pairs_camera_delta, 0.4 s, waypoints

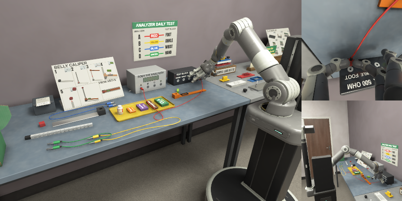R 411 -181 1653, -38 65 66, -86 2 -51, 6, tips 0 -17 159, 30 94 176, 0 12 160, -30 95 176. Base. Camera 604, -1 -90 -43

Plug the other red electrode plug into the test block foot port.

position x=-1 y=-1 z=+3 grip=-6 thumb thumb_x=+0 thumb_y=+16 thumb_z=-10 index index_x=+0 index_y=+0 index_z=+0 middle middle_x=+0 middle_y=-24 middle_z=-16 ring ring_x=+0 ring_y=+0 ring_z=+0
